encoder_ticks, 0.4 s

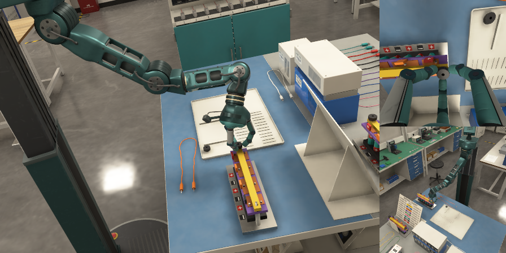R joints 22 44 49 -38 -108 -72, 516 -244 124, 0 0 -100, 73 68 0, 27, tips 0 -21 152, 19 11 153, -18 11 153. Torso joints 784. Base. Camera 202 -1139 880, 15 81 -57, 94 -29 -18
2298,2547,2607,1621,819,1225,27,0,-21,152,19,11,153,-18,11,153,784,0,0,2048

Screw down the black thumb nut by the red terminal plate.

2295,2410,2864,1626,1043,757,36,0,-26,152,23,13,153,-22,13,153,784,0,0,2048
